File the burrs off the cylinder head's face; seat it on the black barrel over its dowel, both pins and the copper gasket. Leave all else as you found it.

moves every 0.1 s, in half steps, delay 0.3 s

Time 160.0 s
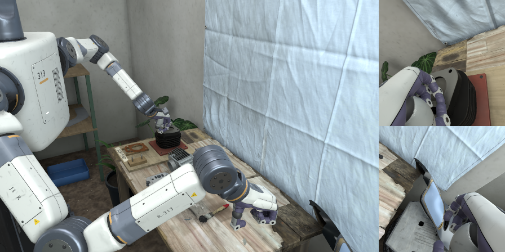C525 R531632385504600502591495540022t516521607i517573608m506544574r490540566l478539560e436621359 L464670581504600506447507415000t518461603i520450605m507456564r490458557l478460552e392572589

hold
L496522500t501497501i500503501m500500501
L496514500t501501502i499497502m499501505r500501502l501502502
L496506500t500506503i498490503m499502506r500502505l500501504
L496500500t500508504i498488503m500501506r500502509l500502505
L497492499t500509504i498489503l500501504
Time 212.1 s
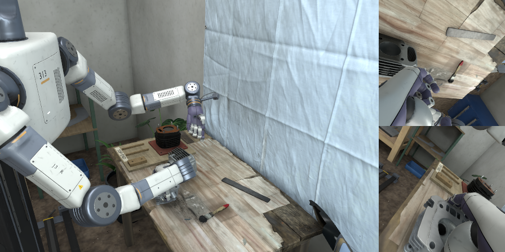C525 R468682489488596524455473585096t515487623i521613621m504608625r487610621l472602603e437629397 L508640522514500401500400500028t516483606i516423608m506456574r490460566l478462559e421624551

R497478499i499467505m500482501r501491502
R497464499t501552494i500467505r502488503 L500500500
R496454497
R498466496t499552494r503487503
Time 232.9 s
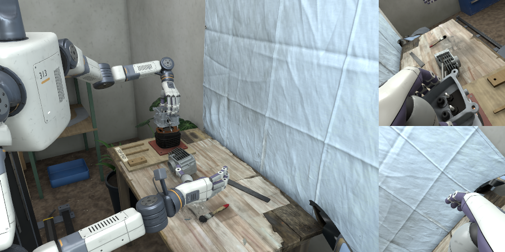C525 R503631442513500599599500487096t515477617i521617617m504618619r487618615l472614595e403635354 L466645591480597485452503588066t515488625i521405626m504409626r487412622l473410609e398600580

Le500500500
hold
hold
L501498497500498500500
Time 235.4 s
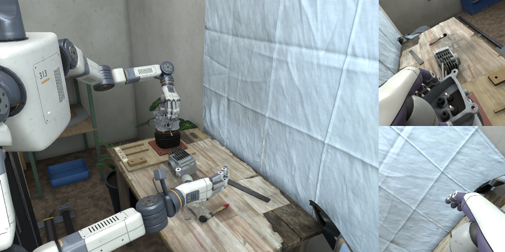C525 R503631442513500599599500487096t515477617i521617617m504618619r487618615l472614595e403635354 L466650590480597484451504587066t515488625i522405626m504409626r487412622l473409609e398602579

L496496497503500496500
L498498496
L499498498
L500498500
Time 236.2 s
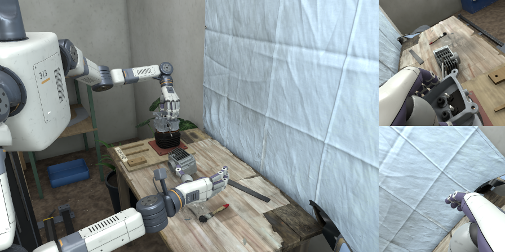C525 R503631442513500599599500487096t515477617i521617617m504618619r487618615l472614595e403635354 L465651590482597485451504587066t515488625i522405626m504409626r488412622l472409609e397602579

L499502498
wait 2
L499498498
L499494498501500497500
L498492501
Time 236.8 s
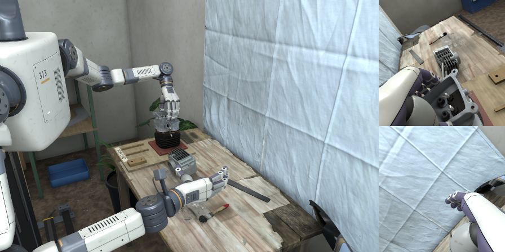C525 R503631442513500599599500487096t515477617i521617617m504618619r487618615l472614595e403635354 L465651590482597485451504587066t515488625i522405626m504409626r488412622l472409609e397602579

L498490501
hold
L501492502
L501494502
L500496500t505444477m500525495l501500500
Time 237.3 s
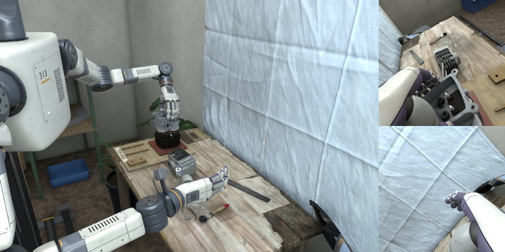C525 R503631442513500599599500487096t515477617i521617617m504618619r487618615l472614595e403635354 L465651590482597485451504587066t515488625i522405626m504409626r488412622l472409609e396602579

hold
L500496500
L498498501
hold
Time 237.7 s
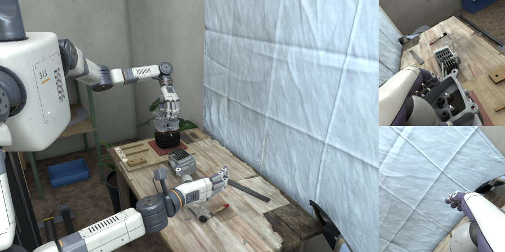C525 R503631442513500599599500487096t515477617i521617617m504618619r487618615l472614595e403635354 L465650590483597485451504587066t515488625i522405626m504409626r488412622l473409609e396602579

L500498500
hold
hold
hold
L500498500
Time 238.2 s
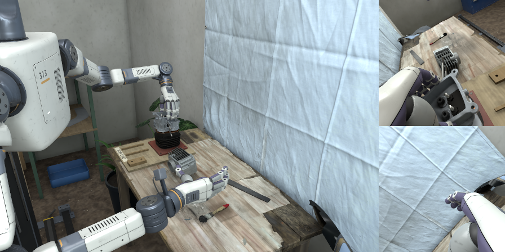C525 R503631442513500599599500487096t515477617i521617617m504618619r487618615l472614595e403635354 L465651590483597485451505587066t515488625i522404626m504409626r488412622l473408608e396602579

L498496501
L498494501
L500490500
L499490498
L498490496
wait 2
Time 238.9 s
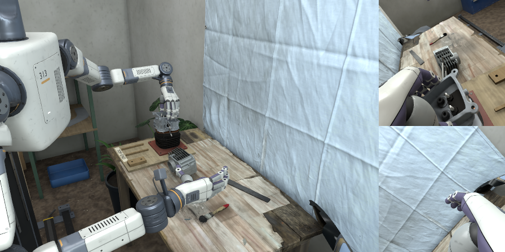C525 R503631442513500599599500487096t515477617i521617617m504618619r487618615l472614595e403635354 L465651591483597485451505587066t515488625i522404626m504409626r488412622l473408608e396602579

L500496500
hold
L502498499
Lt505444477i499528500l499500500
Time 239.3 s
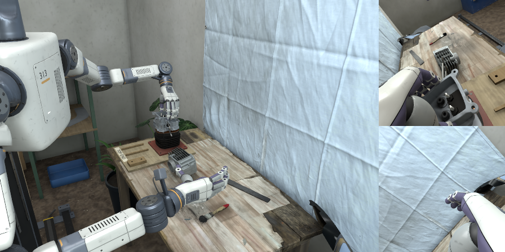C525 R503631442513500599599500487096t515477617i521617617m504618619r487618615l472614595e403635354 L465650590483597486451504587066t515488625i521405626m504409626r488412622l473408608e396602579

L499498498
L499500498
hold
hold
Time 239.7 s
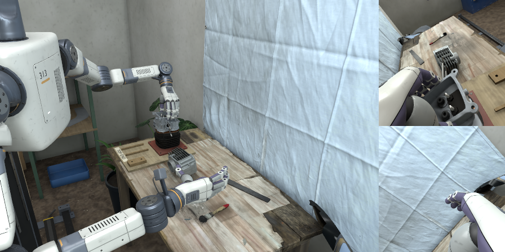C525 R503631442513500599599500487096t515477617i521617617m504618619r487618615l472614595e403634354 L465651590483597485451504587066t515488625i521405626m504409626r488412622l473408608e396602579

L499500498502502499500
L499502498503502501500
L499506498
L499508498502500499500
L499510498504500498500
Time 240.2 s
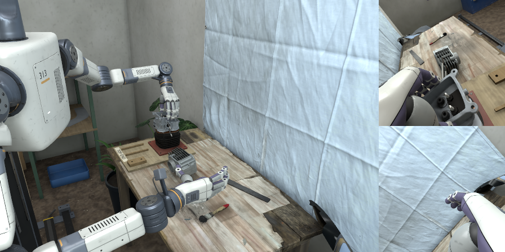C525 R503631442513500599599500487096t515477617i521617617m504618619r487618615l472614595e403635354 L465651590483597486451504587066t515488625i521404626m503409626r488412622l472409609e396602579

L497514499
L497516499
L497518499504500500500
hold
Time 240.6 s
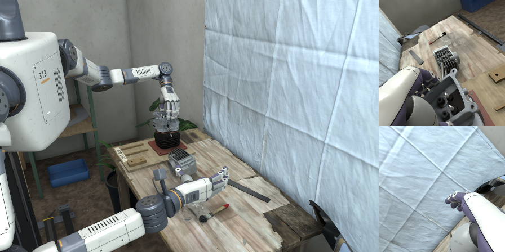C525 R503631442513500599599500487096t515477617i521617617m504618619r487618615l472614595e403635355 L465651590483598487451504587066t516488625i521404626m503409626r487412622l472409609e396602579

Ll500503501
hold
hold
L496506497502500499500
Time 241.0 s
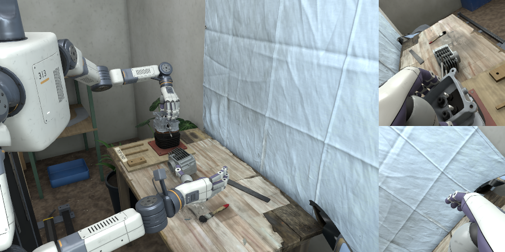C525 R503631442513500599599500487096t515477617i521617617m504618619r487618615l472614595e403635355 L465651590484598488452503587066t515487625i521404626m503409626r487412622l472409609e396602579

L495498498501500497500
L495492498502500495500
L497490499501500493500
L500488500
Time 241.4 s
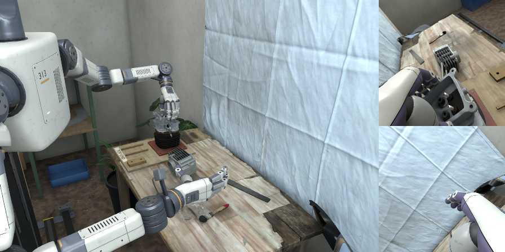C525 R503631442513500599599500487096t515477617i521617617m504618619r487618615l472614595e403635355 L465651590484598487452503587066t516488625i521404626m503409626r488412622l472411609e396602579

L500488500
hold
hold
hold
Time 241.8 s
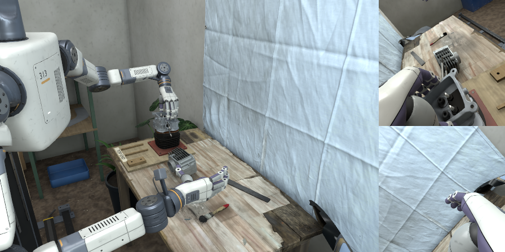C525 R503631442513500599599500487096t515477617i521617617m504618619r487618615l472614595e403635354 L465651590487598487452505588066t516488625i521404626m503409626r488412622l473411609e393603579

R499500498
L500492500501500502500
hold
hold
hold
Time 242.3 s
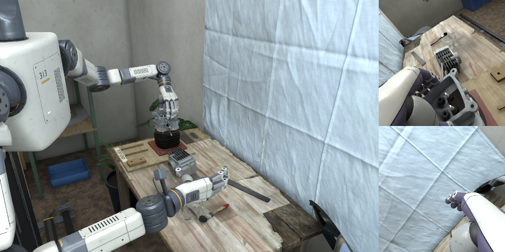C525 R503631442513500599599500487096t515477617i521617617m504618619r487618615l472614595e403634354 L465650590488598487452505587066t516488625i521404626m503409626r488412622l473411609e393603579

L499496498500502500500
Lt503444477i500528500r500508499l499501500
L499498498
hold
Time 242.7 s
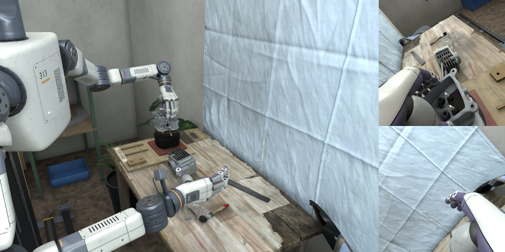C525 R503631442513500599599500487096t515477617i521617617m504618619r487618615l472614595e403635354 L465650590486598488452504588066t516488625i521404626m503409626r488412622l473411609e393602579

L499498498
hold
L499498498
hold
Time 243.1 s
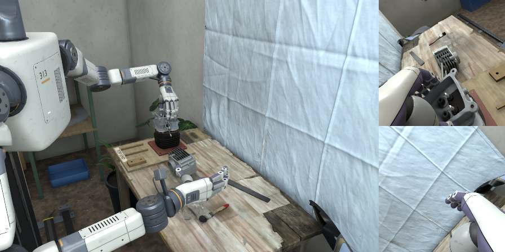C525 R503631442513500599599500487096t515477617i521617617m504618619r487618615l472614595e403635354 L465650590486598488453504588066t516488625i521404626m503409626r487412622l473412609e394602579

hold
L499498498
hold
L501498497
Lt502444477m502525495r501509500l499499500
L501498497
L501498497
hold
L502498499r501508499l499501500
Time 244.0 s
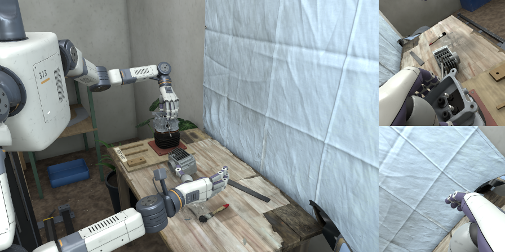C525 R503631442513500599599500487096t515477617i521617617m504618619r487618615l472614595e403635355 L465651590486598488452504588066t516488625i521405626m503409626r487412622l472411609e394603579

hold
L503498501
Lt502444477i500527500l500503501
L500498500
hold
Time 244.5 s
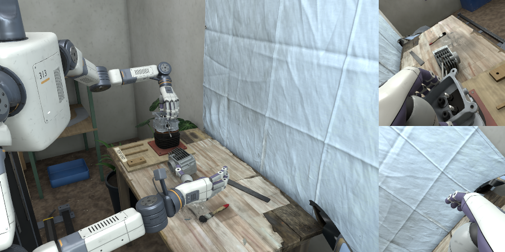C525 R503631442513500599599500487096t515477617i521617617m504618619r487618615l472614595e403635355 L465651590486598488452504588066t516488625i521405626m504409626r487412622l472411609e394603579

L499498498
hold
L498498496l501501500
hold
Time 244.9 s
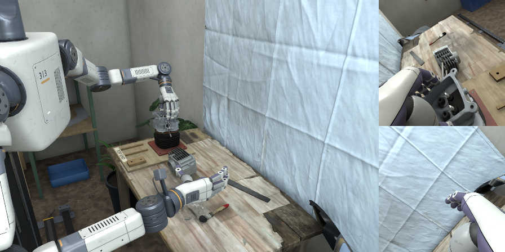C525 R503631442513500599599500487096t515477617i521617617m504618619r487618615l472614595e403635354 L465651590486598487452504588066t516488625i521405626m504409626r488412622l471411609e394603579

L496498497
Ll501503501
L499498498
hold
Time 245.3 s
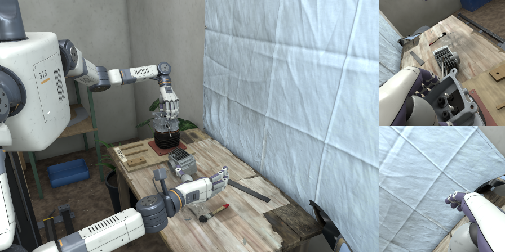C525 R503631442513500599599500487096t515477617i521617617m504618619r487618615l472614595e403635354 L465651590486598487452504588066t515488625i521405626m504409626r488412622l472411609e394603579

Ll501502501
hold
hold
L500494500l501500500
